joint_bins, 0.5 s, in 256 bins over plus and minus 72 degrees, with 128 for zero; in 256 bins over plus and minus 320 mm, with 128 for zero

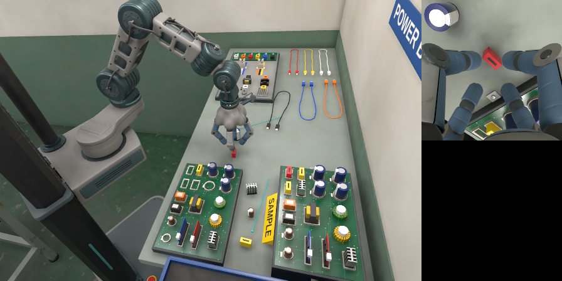R joints -18 81 30 103 0 47 81, 395 -303 873, 0 0 -100, -81 -59 0, 42, tips 0 -30 157, 30 0 157, 0 31 158, -30 0 157. Torso joints 582. Base. Camera -103 -795 1531, 46 57 -68, 70 -70 -12

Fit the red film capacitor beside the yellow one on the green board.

128 127 137 130 128 117 129 67 128 128 128 128 128 128 128 128 128 128 128 128 128 128 128 128
